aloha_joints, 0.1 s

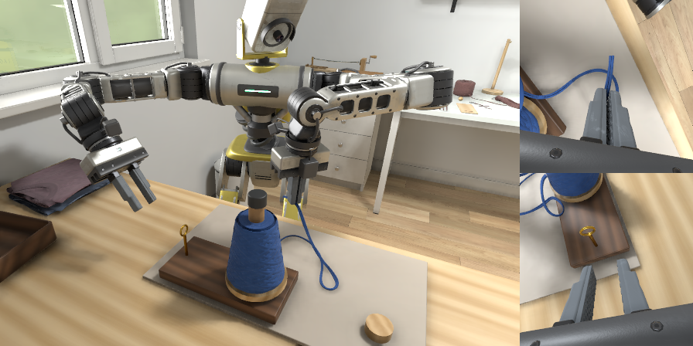R joints 90 54 -85 94 111 -60 147, 525 -157 146, 24 60 -76, 93 -37 0, 25. L joints 107 40 -102 105 108 -85 96, 411 137 120, -8 -5 -100, -54 84 0, 3. Torso joints 274. Base. Camera 1030 158 495, -88 -14 -46, -17 99 2
[1.869, 0.690, -1.779, 1.834, 1.881, -1.485, 1.677, 0.03, 1.574, 0.939, -1.487, 1.636, 1.936, -1.042, 2.566, 0.23, 0.274, 0.000, 0.000, 0.000]

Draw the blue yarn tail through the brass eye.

[1.883, 0.577, -1.762, 1.773, 1.923, -1.465, 1.882, 0.00, 1.517, 0.977, -1.472, 1.673, 1.961, -0.957, 2.536, 0.23, 0.275, 0.000, 0.000, 0.000]
